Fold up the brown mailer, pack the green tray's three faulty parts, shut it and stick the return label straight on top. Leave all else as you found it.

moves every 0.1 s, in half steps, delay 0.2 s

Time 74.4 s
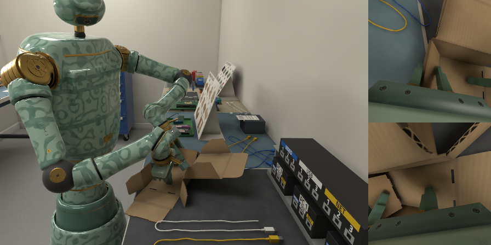C520 R487634455514592536470539413000e415597407 L502625487557578476464498407031e502557561

hold
L513518513504498500490
hold
hold
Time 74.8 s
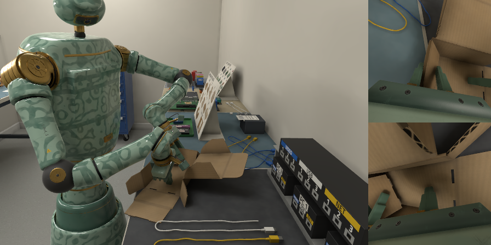C520 R487634455514592536470539413000e415597407 L502626487557578476464498407030e502557562

hold
L512516511
L512516511506496501500
hold
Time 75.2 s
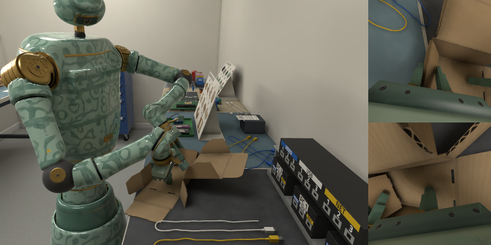C520 R487634455514592536470539413000e415597407 L502626487558578476464497407029e502557562

L512516511506496501490
hold
hold
hold
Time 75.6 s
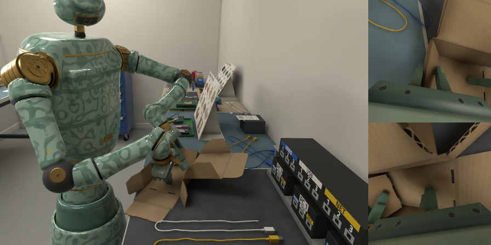C520 R487634455514592536470539413000e415597407 L502626487557578476465498407027e502557561

L511514510
hold
L511514510504498500490
hold
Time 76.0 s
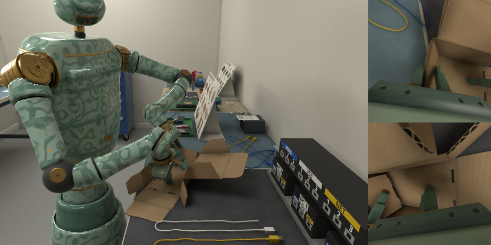C520 R487634455514592536470539413000e415597407 L502626487557578477465498406026e502557561

hold
hold
hold
hold
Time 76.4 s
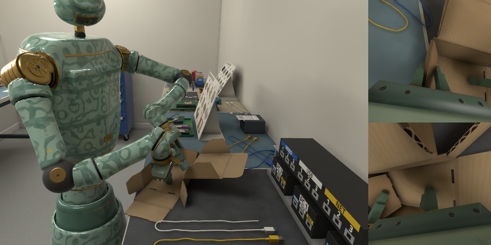C520 R487634455514592536470539413000e415597407 L502626487558578477465498407025e501557562

L510514508503498501490
hold
hold
L509512506
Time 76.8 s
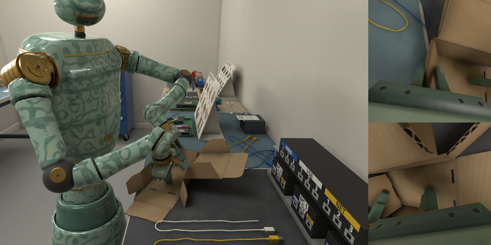C520 R487634455514592536470539413000e415597407 L502626487558578476464498407023e501558562

hold
hold
L509512506504498502490
hold
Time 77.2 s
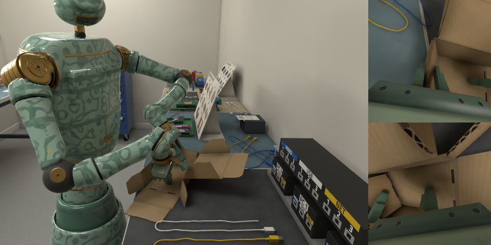C520 R487634455514592536470539413000e415597407 L502626487558578477464498407022e501558562

L508512505503498501500
L508510505
hold
hold
